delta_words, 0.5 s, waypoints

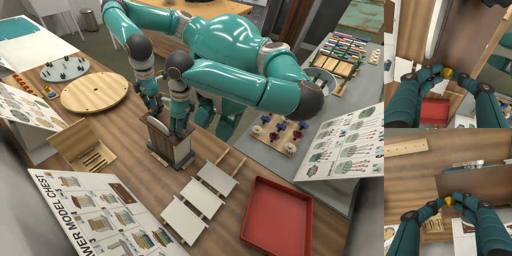R -144 464 491, 0 100 -1, 70 0 -71, 15, tips 0 -16 145, 12 16 146, -12 17 147. L -27 464 395, 0 100 0, 39 0 92, 15, tips 0 16 146, 12 -17 147, -12 -15 147. Base. Camera 668, 1 76 65, 100 -1 0

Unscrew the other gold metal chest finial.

R left 1 up 1 near 2 ccw 51 close 14t500516493i500488496m500486495 L left 1 up 1 ccw 51 close 14t500486494i500511496m500509497 B501500500
